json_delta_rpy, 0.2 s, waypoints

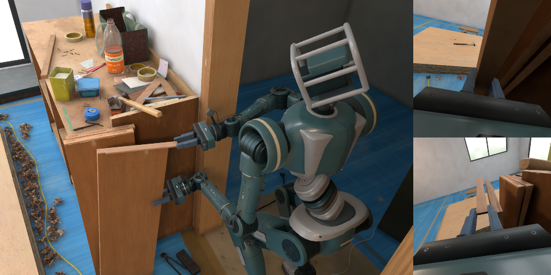R 276 401 859, 17 98 -14, 98 -18 0, 25. L 328 485 540, 16 95 -26, 99 -17 0, 25. Camera -620 842 1691, 66 -41 -63, -49 -87 6

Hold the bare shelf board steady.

{"right": {"position": {"x": 20.4, "y": 2.8, "z": -2.0}, "rotation": {"roll": -0.3, "pitch": -0.1, "yaw": 0.0}, "grip": 0.15}, "left": {"position": {"x": -0.4, "y": -1.8, "z": 0.3}, "rotation": {"roll": -0.3, "pitch": 0.5, "yaw": 0.0}, "grip": 0.15}}
